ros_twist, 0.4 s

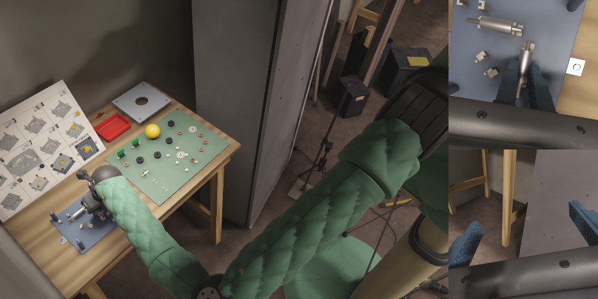R 243 -120 693, 80 58 -14, 59 -73 34, 110. L 689 752 904, 30 22 -93, 7 -98 -21, 14. Base. Camera -17 894 1983, 44 -45 -78, -70 -72 3

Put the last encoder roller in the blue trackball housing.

right_twist: {linear: {x: 0.000, y: 0.000, z: 0.000}, angular: {x: 0.00, y: 0.00, z: 0.00}}
right_gripper: {position: 0.110}
left_twist: {linear: {x: -0.006, y: -0.001, z: -0.014}, angular: {x: 0.02, y: -0.18, z: 0.00}}
left_gripper: {position: 0.000}
cmd_vel: {linear: {x: 0.000, y: 0.000}, angular: {z: 0.002}}
